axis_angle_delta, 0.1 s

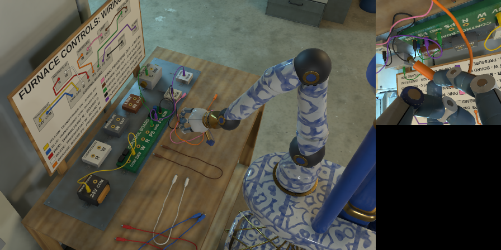R 512 -4 1010, 76 -18 -62, 57 65 51, 12, tips 0 28 102, 6 -1 142, -7 -2 142. Base. Camera 127 798 2071, 26 -58 -77, -91 -42 1

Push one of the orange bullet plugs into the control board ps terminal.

position: 4.8 2.4 -0.7; rotation: 0.73 -0.19 -0.66 22.1; gripper: 1.4; thumb: 0.0 0.0 0.0; index: -1.3 -0.1 -0.7; middle: 1.6 -0.2 -0.9
base: 0.0 0.0 0.0
